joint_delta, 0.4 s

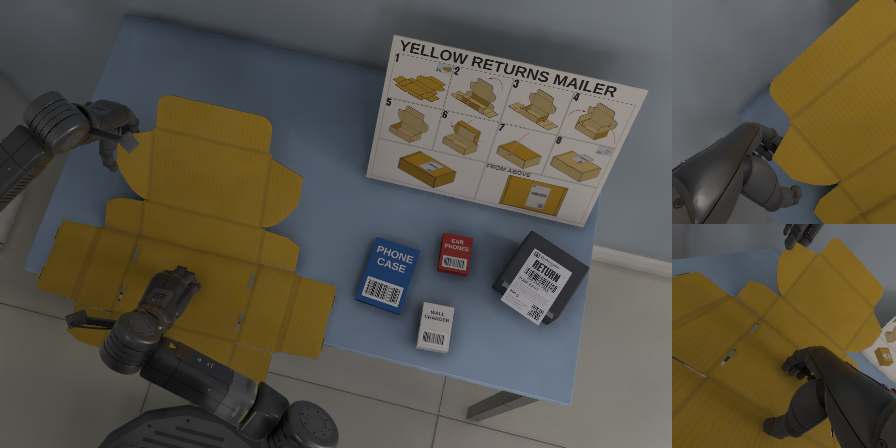R joints 39 12 -66 112 5 -101 67, 392 21 798, -3 0 -100, 100 0 -3, 73, tips 15 3 125, 21 91 125, 4 89 124, -12 91 122, -27 91 108. L joints 70 22 -52 70 46 -86 31, 620 158 908, -21 1 -98, -98 5 21, 51, tips 15 -13 124, 21 -79 125, 4 -80 126, -12 -81 122, -27 -83 110. Torso joints 275. Base. Camera 189 -330 2082, 31 7 -95, 24 -97 1

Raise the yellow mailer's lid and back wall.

R504502501526494481498502t500500500i500500501m501504502r500500500l500502499 L494432488327462610468499t500500500i499501500r500500500
